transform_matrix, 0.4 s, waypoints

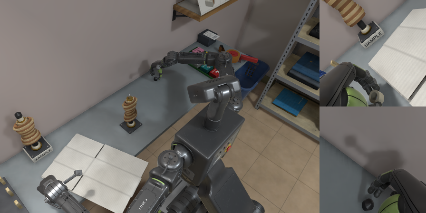R 602 -311 58, 0 0 -100, 100 0 0, 41, tips 15 19 124, 23 75 126, 6 75 125, -10 40 67, -21 39 59. L 375 562 60, 1 0 -100, -100 0 -1, 17, tips 15 -31 124, 24 -63 125, 7 -64 125, -10 -40 59, -21 -40 53. Base. Camera -205 618 1123, 42 -52 -74, -73 -68 6
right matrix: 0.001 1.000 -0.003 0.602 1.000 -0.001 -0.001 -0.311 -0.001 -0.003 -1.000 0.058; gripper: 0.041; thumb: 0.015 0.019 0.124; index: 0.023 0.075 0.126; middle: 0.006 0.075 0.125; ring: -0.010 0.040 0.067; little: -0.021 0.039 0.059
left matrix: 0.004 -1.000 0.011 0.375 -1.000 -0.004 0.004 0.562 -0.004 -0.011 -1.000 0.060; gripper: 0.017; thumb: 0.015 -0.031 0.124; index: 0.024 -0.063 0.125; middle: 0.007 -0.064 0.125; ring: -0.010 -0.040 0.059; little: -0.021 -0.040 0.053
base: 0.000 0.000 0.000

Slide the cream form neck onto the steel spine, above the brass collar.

right matrix: 0.001 1.000 -0.004 0.602 1.000 -0.001 0.000 -0.311 0.000 -0.004 -1.000 0.057; middle: 0.006 0.074 0.125; little: -0.021 0.040 0.059
left matrix: 0.003 -1.000 0.009 0.390 -1.000 -0.003 0.003 0.464 -0.003 -0.009 -1.000 0.114; gripper: 0.003; thumb: 0.015 -0.040 0.122; index: 0.023 -0.059 0.124; middle: 0.006 -0.059 0.123; ring: -0.010 -0.042 0.056; little: -0.022 -0.042 0.051
